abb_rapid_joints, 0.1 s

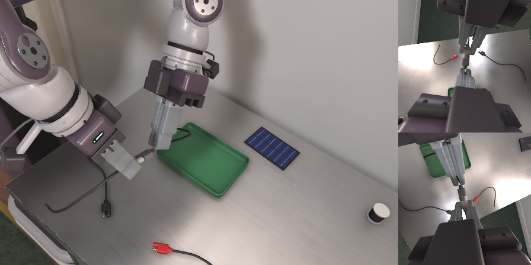R joints -4 5 84 61 -115 -18 39, 480 -98 1002, 35 31 -89, 94 -16 31, 16. L joints -13 28 61 61 72 34 -156, 489 -29 1004, 16 -57 -80, -94 17 -30, 3. Torso joints 866. Camera 723 -283 1427, -35 55 -76, 79 60 7
T_ROB_R: MoveAbsJ [-3.7,5.4,83.5,60.5,-115.0,-18.4,39.3], vmax, fine, tool0;
T_ROB_R: g_MoveTo 15.8;
T_ROB_L: MoveAbsJ [-12.8,27.7,60.8,60.6,71.9,33.5,-155.6], vmax, fine, tool0;
T_ROB_L: g_MoveTo 2.9;
Set_torso [865.8];

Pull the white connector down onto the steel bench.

T_ROB_R: MoveAbsJ [-3.4,5.1,83.1,61.5,-115.6,-17.8,39.7], vmax, fine, tool0;
T_ROB_R: g_MoveTo 0.0;
T_ROB_L: MoveAbsJ [-12.5,27.3,60.6,61.2,71.1,32.6,-155.1], vmax, fine, tool0;
T_ROB_L: g_MoveTo 0.0;
